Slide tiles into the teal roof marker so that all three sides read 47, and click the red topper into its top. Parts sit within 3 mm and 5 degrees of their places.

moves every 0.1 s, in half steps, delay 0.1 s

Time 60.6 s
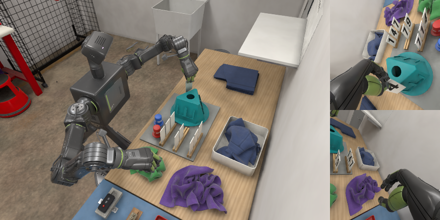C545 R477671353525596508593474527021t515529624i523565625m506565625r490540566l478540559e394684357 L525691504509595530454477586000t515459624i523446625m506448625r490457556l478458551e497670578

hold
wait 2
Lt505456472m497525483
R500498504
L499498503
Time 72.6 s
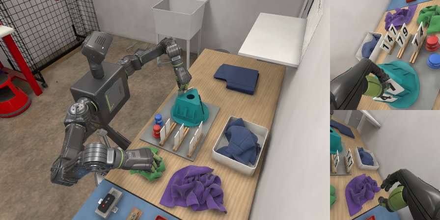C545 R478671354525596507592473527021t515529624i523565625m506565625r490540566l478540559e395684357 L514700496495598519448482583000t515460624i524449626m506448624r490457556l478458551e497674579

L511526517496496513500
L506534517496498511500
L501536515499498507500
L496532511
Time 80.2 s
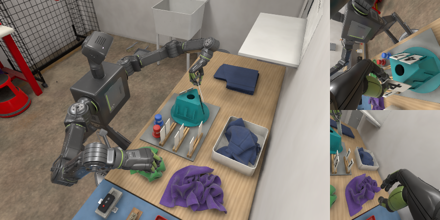C545 R478671354525596507592474527021t515529624i523565625m506565625r490540566l478540559e394684357 L538691495517589458598482502000t515460623i524449625m506448624r490458556l478459551e506670559

hold
hold
L497502499502498504500
L497506499501496506500
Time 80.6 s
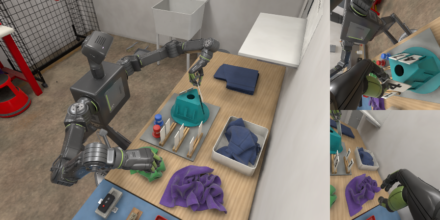C545 R478671354525596507592474527021t515529624i523565625m506565625r490540566l478540559e394684357 L538691495517589458598482502000t515460623i524449625m506448624r490458556l478459551e506670558

L497512499500496509500
L496514500498496510500
L496514500
L496512502499500503500
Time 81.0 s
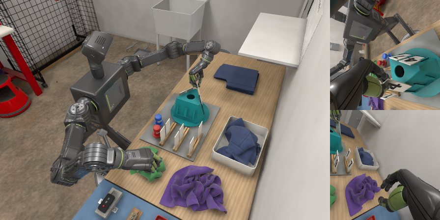C545 R478671354525596507593474527021t515529624i523565625m506565625r490540566l478540559e394684357 L537694494512590459599489505000t515460623i524449625m506448624r490458556l478459551e506672558

L499510503
L500510504
L500510509
L501508511502498499500
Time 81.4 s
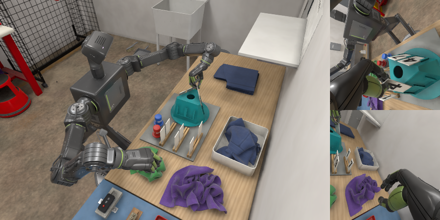C545 R478671354525596507592474527021t515529624i523565625m506565625r490540566l478540559e394684357 L537696495512590458599489505000t515460623i524449625m506447624r490458556l478459551e506674559

L502510499509498500500
L502510486513496500500
L499506485511498499500
L498500496506498499500
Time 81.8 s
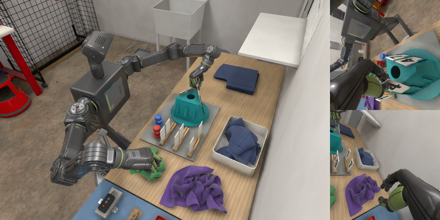C545 R478671353525596507593474527021t515529624i523565625m506565625r490540566l478540559e394684357 L538699493513593465599489506000t515460623i524449625m506447624r490458556l478459551e507673556

hold
hold
L499498503
hold
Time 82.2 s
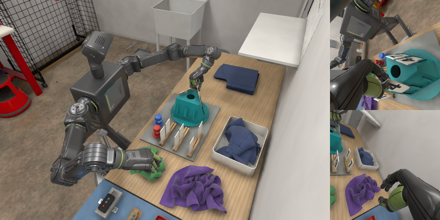C545 R478671354525596507592473527021t515529624i523565625m506565625r490540566l478540559e394684357 L538699493513593466599488506000t515460623i524449625m506448624r490458556l478459551e507673556

L499500498
L500504496504500500500
L500512491511498499500
L502520486514496497500
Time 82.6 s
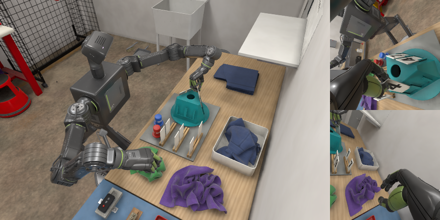C545 R478671354525596507592474527021t515529624i523565625m506565625r490540566l478540559e394684357 L538700492513594469599488506000t515460623i524449625m506447624r490458556l478459551e507673554

L506530486513496495500
L507536492509498495500
L507534496e503506492
L505526502
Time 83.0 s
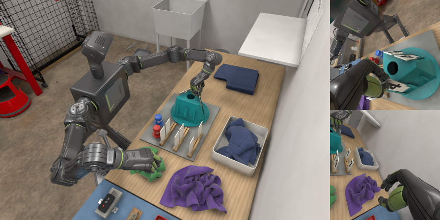C545 R478671353525596508592474527021t515529624i523565625m506565625r490540566l478540559e394684357 L540707490516596476599485507000t515460623i524449625m506447624r490458556l478459551e508674551

L504516503t504477490i497513495m499510495
L502508504t499500500i500501500m500501500
Lt500502500i500498500m500498500
L499504503502500499500t500503499i499494500m500496499
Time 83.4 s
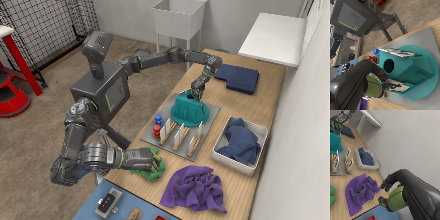C545 R478671354525596507592473527021t515529624i523565625m506565625r490540566l478540559e394684357 L541710490516596476599485507000t515462624i525449626m507447625r490458556l478459551e508675551

Lt500506500i500488500m500492500r500501502l500501501
L499502503t500506500i500486500m500492501l501503503
Lt500504501i500486501m500495502r500501506l501502505
Li500486502r500501504
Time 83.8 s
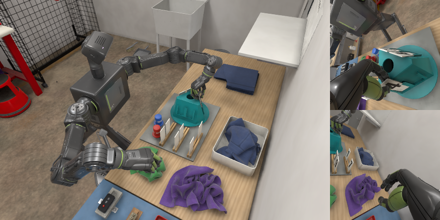C545 R478671354525596507593474527021t515529624i523565625m506565625r490540566l478540559e395684357 L541710490517596477599485507012t515468624i523444623m507439625r490459558l478461553e508675550

L494490505498496501500t500504500i500482501m500495500
L493478508498488501500t500504500i501483501r500500502l500499503
L489464505498476501500i501489501r500500502
L483456497499462503500i501503501l500500503
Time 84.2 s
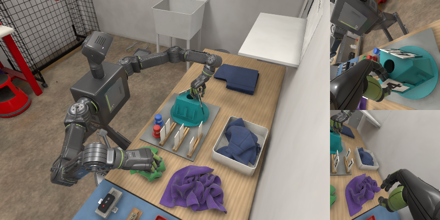C545 R478671354525596507592474527021t515529624i523565625m506565625r490540566l478540559e394684357 L540707490518596477598485513027t515472624i523426624m507434625r490460562l478461557e508674553

L475462481499448503500i500508501r500500502
L469476460497434504500r500500502e490486530
L467488447496428502500i500505500r500500502
L466494441495424503500i500502500
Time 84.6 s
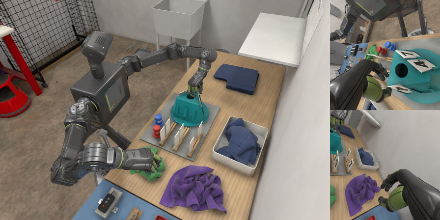C545 R478671354525596507592474527021t515529624i523565625m506565625r490540566l478540559e395684357 L535701485523596486585487552025t515473624i523432625m507434625r490460565l478461559e506671559

L468496440495424503500
L468496440495424503500
L467498438494424501500e495472498
L467498438493424499500e495462487
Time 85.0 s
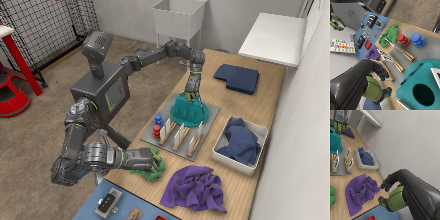C545 R478671354525596507592474527021t515529624i523565625m506565625r490540566l478540559e395684357 L528701472526596498544490589024t515473624i524434625m507434625r490460566l478461559e504668561

L468502440493424499500e496456475
L468506440493424499500
L468510442491424500500
L469514444491424500500
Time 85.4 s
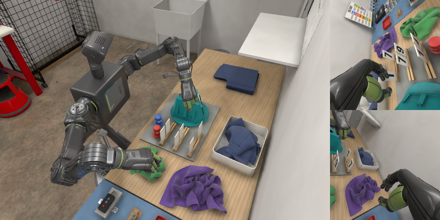C545 R478671354525596507592473527021t515529624i523565625m506565625r490540566l478540559e395684357 L521702459525596509490493599024t515473624i524434625m507434625r490460566l478461559e504658552

L470520446493424499500
L471526447495424498500
L472528449494424496500e488474387
L474530453494428496500e481480386
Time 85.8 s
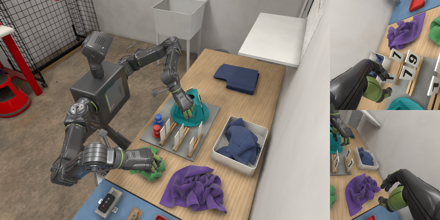C545 R478671353525596507593474527021t515529624i523565625m506565625r490540566l478540559e395684357 L515708448519597518439497579024t515473624i524434625m507434625r490460566l478461559e503652531

L479526463496440497500
L484520477497458499500
L489512488497474499500
hold
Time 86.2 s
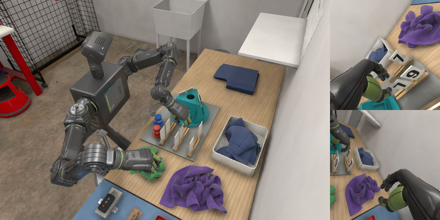C545 R478671353525596508592473527021t515529624i523565625m506565625r490540566l478540559e395684357 L512713440513597523413500550024t515473624i524434625m507434625r490460566l478461559e500651516

hold
hold
hold
L499514503500502500500
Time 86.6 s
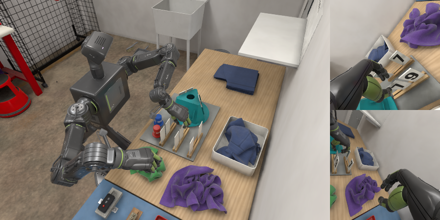C545 R478671354525596507592474527021t515529624i523565625m506565625r490540566l478540559e395684357 L511713440512597523412500548024t515473624i524434625m507434625r490460566l478461559e500651516

L500530504500504500500t500496500i500505500m500504500
L500536504500504500500
L500532504t500496500i500505500m500504500
L498518505500502500500t500496500i500506500m500505500
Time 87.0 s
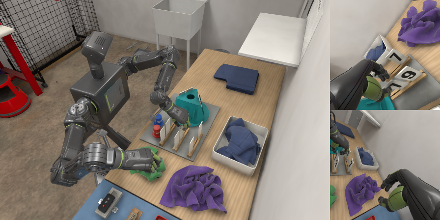C545 R478671353525596507593474527021t515529624i523565625m506565625r490540566l478540559e395684357 L512720441513597523413500550017t515469624i524438625m507437625r490460566l478461559e501655515

Lt500496500i500505500
L499498503t500496500i500506500m500505500
Lt500496500i500506500m500505500
Lt500496500i500506500m500505500
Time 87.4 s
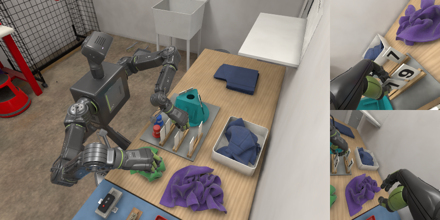C545 R478671354525596507592473527021t515529624i523565625m506565625r490540566l478540559e395684357 L511721441513597523414500550008t515465624i524444626m507442625r490460566l478461559e501655515

Lt500496500i500505499m500505500
L499494503t500498500i500502499m500505500
L499482503t501491497i499506498m499503498
L500464504500502500500t503473487i496514494m498510493r500500498l501500498
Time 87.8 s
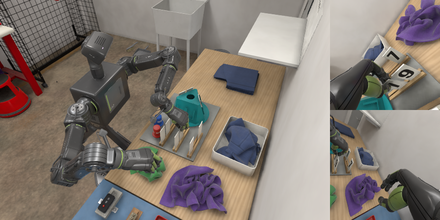C545 R478671353525596507592474527021t515529624i523565625m506565625r490540566l478540559e395684357 L511721441513597523414500550001t515464625i524447626m507447626r490460566l478461559e501655516

L502446513500512500500t506459475i494522489m498518488r500500497e494472523
L505432522502526499500t507457472i493524486m498520487l501499497
L511414535504544500500i493526486r500500497
L516404546506560499500t507459474m499521487r500500497l501500498
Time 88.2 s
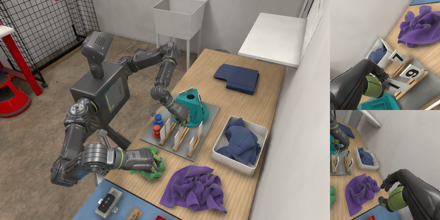C545 R478671353525596508592473527021t515529624i523565625m506565625r490540566l478540559e395684357 L512709443516596522421499561000t515459623i523448626m506447624r490460563l479460557e501649526

L521400554506570499500i493525486l500500498
L520402557508574498500r500500497l500500498
L523408563507576496500e497510591
L527422571507576496500r500499497l500499498e497520582
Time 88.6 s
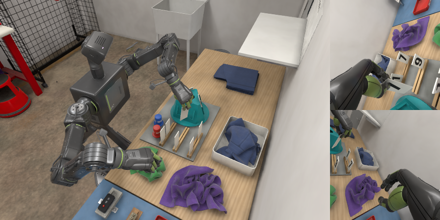C545 R478671354525596507592473527021t515529624i523565625m506565625r490540566l478540559e395684357 L517688454526595515462496592000t514460623i524448626m506447625r490460560l479460554e501649547

L533440584507576496500e499532577
L538458593506576495500
L542474602504576494500r500499498l500499498
L546488609504576494500
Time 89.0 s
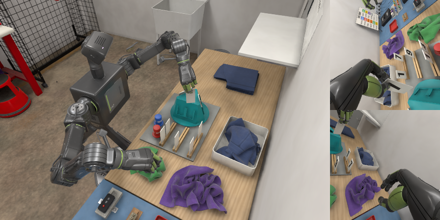C545 R478671354525596508592473527021t515529624i523565625m506565625r490540566l478540559e395684357 L525676470534594500516494598000t514460623i524448626m506447625r490459558l478459553e501658563

L547496611504574494500
L546498609504574494500r500498499e499526521
L545498607504574494500e501514506
L543502604504574494500e508508489
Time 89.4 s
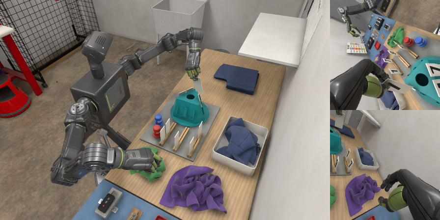C545 R478671354525596507592474527021t515529624i523565625m506565625r490540566l478540559e395684357 L535675493534592482565491576000t514460623i524449626m506447625r490458556l478458551e500664569

L533518588504576494500e511508481
L520538566501576493500e512512480
L501554538501570493500e506512490
L488564515502562495500e503506496
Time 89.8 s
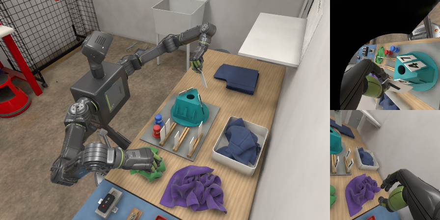C545 R478671354525596507593474527021t515529624i523565625m506565625r490540566l478540559e394684357 L541679509524590464594488532000t514460623i524449626m506447625r490457556l478458551e502667567

L483558502503548496500e503504496
L485542496501532497500e504506496
L491522496500516500500e504504494
L496506500500506500500
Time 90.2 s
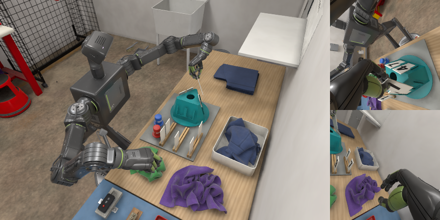C545 R478671354525596507592474527021t515529624i523565625m506565625r490540566l478540559e394684357 L538690509514590458599485501000t514460623i524449626m506447625r490457556l478458551e502668567

hold
L498498501
L498498501
Li492526485m498521486
L498500501499498503500
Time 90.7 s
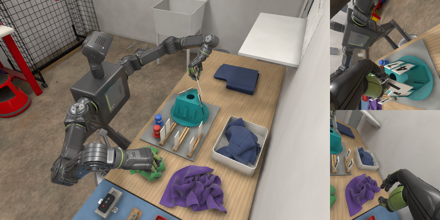C545 R478671354525596507592474527021t515529624i523565625m506565625r490540566l478540559e395684357 L538691509513590458599486500000t514460623i524449626m506447625r490457556l478458551e502668567

L496504500498498505500
L493510499500498509500
L493514499499498512500
L494514501498500510500
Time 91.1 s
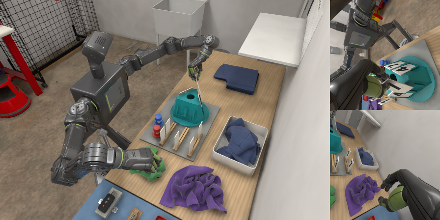C545 R478671354525596507592474527021t515529624i523565625m506565625r490540566l478540559e395684357 L537693508509590458600491502000t514460623i524449625m507447625r490457556l478458551e503670567

L495512503
L496512502
L499510503
L501510506
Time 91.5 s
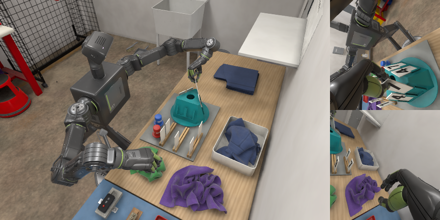C545 R478671354525596507592474527021t515529624i523565625m506565625r490540566l478540559e395684357 L536696508506590457600494501000t514460623i524449625m507447625r490457556l478458551e503671567

L501510511
L502510504504498500500
L502510490512496501500e508490480
L501508484513496500500
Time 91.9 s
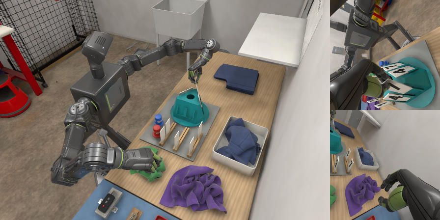C545 R478671354525596507592474527021t515529624i523565625m506565625r490540566l478540559e395684357 L537698509507591460600494502000t514460623i524449625m507447625r490457556l478458551e503671566

L499502489509498500500
L497498499
hold
hold
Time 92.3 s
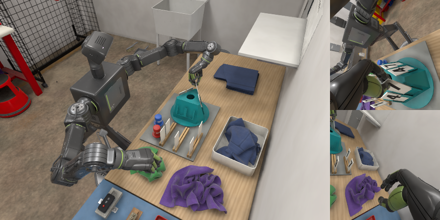C545 R478671353525596507592474527021t515529624i523565625m506565625r490540566l478540559e394684357 L537699507507593465600494503000t514460623i524449625m507447625r490457556l478458551e504670565

hold
L499502498504500498500
L500508491508498498500
L502518486513496498500
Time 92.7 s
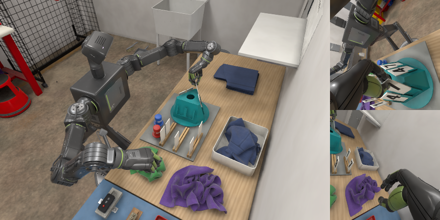C545 R478671354525596507593474527021t515529624i523565625m506565625r490540566l478540559e394684357 L537700507508594466600493503000t514460623i524449625m507447625r490457556l478458551e504670564

L505526484514496497500
L507532487512498496500
L508534494507498496500
L506530499
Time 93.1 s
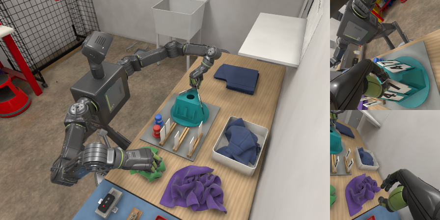C545 R478671353525596507593474527021t515529624i523565625m506565625r490540566l478540559e394684357 L539706504510596475599491505000t515460623i524449625m507447625r490457556l478458551e505672560

L504522503499500498500t506468483i494520490m498516490
L502512504t502488496i498507497m499506497
L501506502t500501500i500499500m500499500
Lt500503500i501497500m501497500
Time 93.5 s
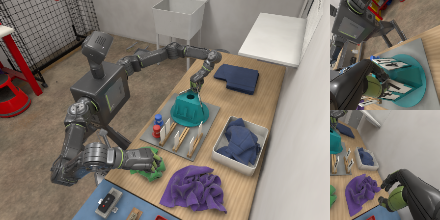C545 R478671354525596507592473527021t515529624i523565625m506565625r490540566l478540559e394684357 L540710504511596475599490505000t514461624i524449626m506447625r490457556l478458551e506673560

Lt500504499i500494500m501495500
Lt500507500i501487500m500492500r500502504l501502504
Lt501507500i500486500l500501503
Lt501504501i500486501r500502507l501502506
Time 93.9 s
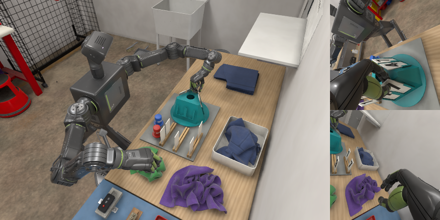C545 R478671354525596507593474527021t515529624i523565625m506565625r490540566l478540559e395684357 L540710503511596475599490505009t514467623i524445624m507441625r490458558l478459553e506673560

Lt501500501i500488502r500500504
Li500490502r500500503l500500503
Li500491502r500500502l500500502
Li501491503r500500502l500500502
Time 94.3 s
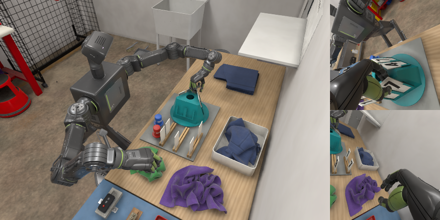C545 R478671354525596507592473527021t515529624i523565625m506565625r490540566l478540559e394684357 L540710503511596475599490505016t515469624i523438624m507438625r490459563l478460557e506673560

Li501492503
L497502504t500504500i501488503m500496501r500500502
L496492504500496500500i502487502m500496500
L495478507500490500500i502487502r500501501
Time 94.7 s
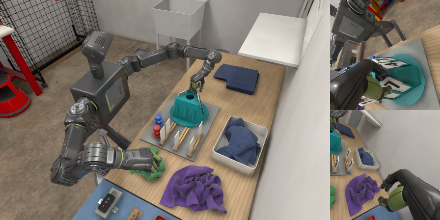C545 R478671354525596507592474527021t515529624i523565625m506565625r490540566l478540559e394684357 L540710504511596475599490505019t515470625i523435625m507436625r490459565l478461559e506673560

L492462502503480501500e493480508
L487454491503468501500i500505499e495472507
L483462462504452503500i499508499
L482478433504438504500i499508499
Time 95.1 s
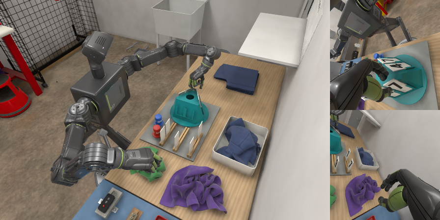C545 R478671354525596507592474527021t515529624i523565625m506565625r490540566l478540559e395684357 L538702501515597481595491529026t515472625i524429626m507434625r490460566l478461559e504669563

L482492415503432505500
L484496410503430505500i500502500e501488488
L484496410501430506500e501482484
L481496409501428506500e501480479
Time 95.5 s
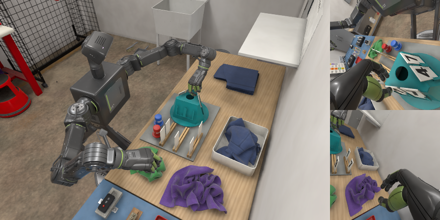C545 R478671354525596507593474527021t515529624i523565625m506565625r490540566l478540559e395684357 L535701485518598492574492567024t515472625i524433626m507434625r490460566l478461559e504666560

L482498411499428507500e501476475
L484496410498430505500
L484496410498430505500
L484498410496428506500
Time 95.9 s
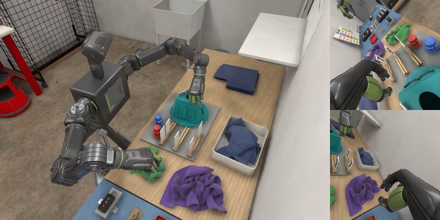C545 R478671354525596507592474527021t515529624i523565625m506565625r490540566l478540559e395684357 L532701465514599502531494595024t515472625i524434626m507434625r490460566l478461559e505660553

L484502412496428504500e492454444
L484506412494430505500e486446433
L484510414494430505500
L484516416493428504500
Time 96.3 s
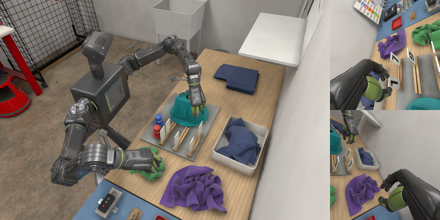C545 R478671353525596507593474527021t515529624i523565625m506565625r490540566l478540559e395684357 L528702446507600505479496598024t515472625i524434626m507434625r490460566l478461559e502650539

L485524418493428504500
L484530419493430504500
L484530425492432502500e473494393
L485530431492436502500e476512400
